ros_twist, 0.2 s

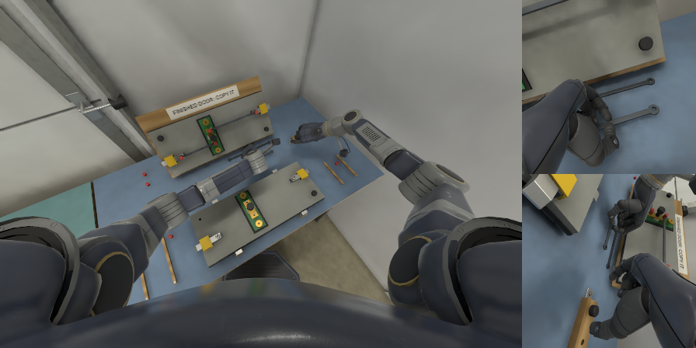R 639 -186 70, 57 14 -81, -25 97 0, 49, tips 15 3 125, 15 91 125, 6 44 74, -10 40 66, -21 39 60. L 574 8 12, 23 -31 -92, -81 -59 0, 0, tips 17 -36 106, 19 -55 108, 6 -43 66, -10 -41 58, -21 -40 53. Base. Head 0 60. Camera 101 -1 692, 50 0 -87, 0 -100 0

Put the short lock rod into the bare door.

right_twist: {linear: {x: -0.002, y: 0.000, z: 0.032}, angular: {x: 0.00, y: 0.00, z: 0.00}}
right_gripper: {position: 0.049}
right_thumb: {thumb_x: 0.000, thumb_y: 0.000, thumb_z: 0.000}
right_index: {index_x: 0.000, index_y: 0.000, index_z: 0.000}
right_middle: {middle_x: 0.000, middle_y: 0.000, middle_z: 0.000}
right_ring: {ring_x: 0.000, ring_y: 0.000, ring_z: 0.000}
right_little: {little_x: 0.000, little_y: 0.000, little_z: 0.000}
left_twist: {linear: {x: -0.003, y: -0.002, z: 0.113}, angular: {x: 0.00, y: 0.00, z: 0.00}}
left_gripper: {position: 0.000}
left_thumb: {thumb_x: -0.001, thumb_y: 0.006, thumb_z: 0.002}
left_index: {index_x: 0.000, index_y: 0.000, index_z: 0.000}
left_middle: {middle_x: 0.000, middle_y: -0.005, middle_z: 0.001}
left_ring: {ring_x: 0.000, ring_y: -0.002, ring_z: 0.006}
left_little: {little_x: 0.000, little_y: 0.000, little_z: 0.000}
cmd_vel: {linear: {x: 0.000, y: 0.000}, angular: {z: 0.00}}
head: {pan: 0.00, tilt: 0.00}
